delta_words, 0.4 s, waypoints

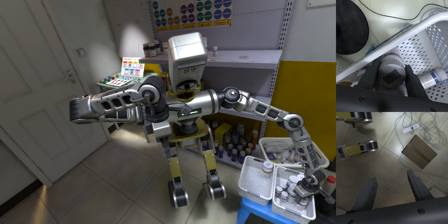R -67 376 384, 0 100 0, 21 0 -98, 57. L 593 975 470, 0 100 0, -98 0 -21, 46. Base. Camera 1448, -8 53 84, 99 15 0

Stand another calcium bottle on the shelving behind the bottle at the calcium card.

R right 0 tipaway 0 L right 0 ccw 1 close 14 B499500500
